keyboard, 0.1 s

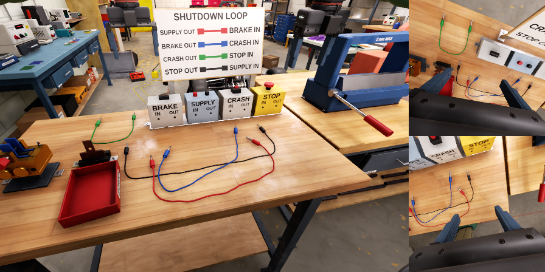R 281 143 545, -1 100 6, 97 0 22, 79. L -212 141 639, 0 100 0, 95 0 31, 110. Camera 441, 0 59 81, 100 0 0

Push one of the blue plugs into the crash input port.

R> a12 f18 w5 i1 e2 x10
